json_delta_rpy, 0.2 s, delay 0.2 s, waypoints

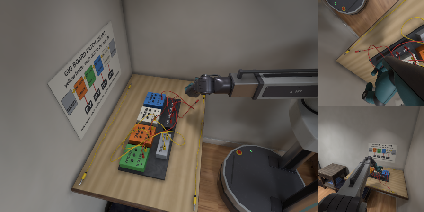R 647 16 251, 35 -93 -14, 14 20 -97, 8, tips 18 28 104, 18 67 105, 7 36 86, -9 31 78, -18 32 70. Base. Camera 548 820 902, 25 -64 -72, -94 -35 -1

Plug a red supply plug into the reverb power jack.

{"arm": {"position": {"x": -3.8, "y": -17.7, "z": -5.7}, "rotation": {"roll": 1.3, "pitch": 9.7, "yaw": 1.5}, "thumb": {"thumb_x": -0.2, "thumb_y": -0.3, "thumb_z": 1.3}, "index": {"index_x": 0.0, "index_y": -0.2, "index_z": 0.0}, "middle": {"middle_x": -0.1, "middle_y": -0.3, "middle_z": -0.6}, "ring": {"ring_x": 0.0, "ring_y": -0.1, "ring_z": -0.4}, "little": {"little_x": 0.2, "little_y": 0.2, "little_z": 0.5}}, "base": {"forward": -0.2, "left": -0.4, "turn_left": 0.0}}
